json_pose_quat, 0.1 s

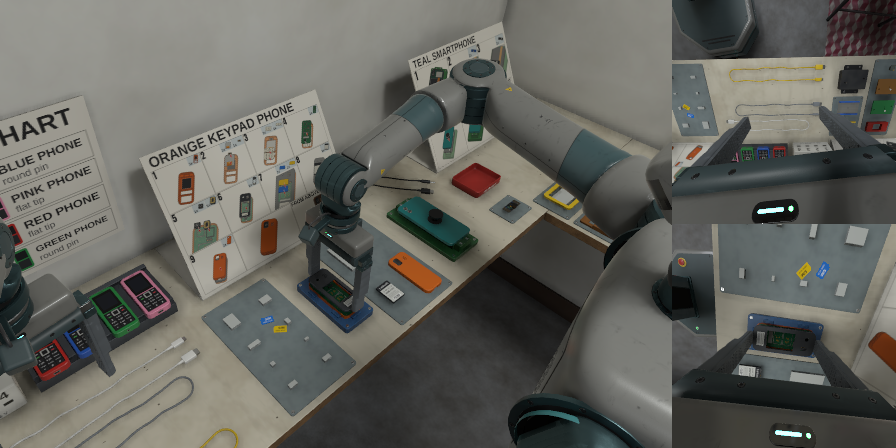R 530 -64 847, 0 0 -100, 99 -12 0, 113. L 576 429 1027, 0 0 -100, 0 100 0, 128. Base. Camera 134 476 1616, 44 -59 -67, -78 -63 4
{"right": {"position": [0.530, -0.064, 0.847], "rotation": [0.003, -0.750, -0.662, 0.000], "gripper": 0.113}, "left": {"position": [0.576, 0.429, 1.027], "rotation": [0.001, 0.000, -1.000, 0.001], "gripper": 0.128}, "base": [0.000, 0.000, 0.000]}

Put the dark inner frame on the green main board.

{"right": {"position": [0.531, -0.064, 0.842], "rotation": [-0.001, -0.750, -0.662, -0.001], "gripper": 0.105}, "left": {"position": [0.575, 0.429, 1.027]}}
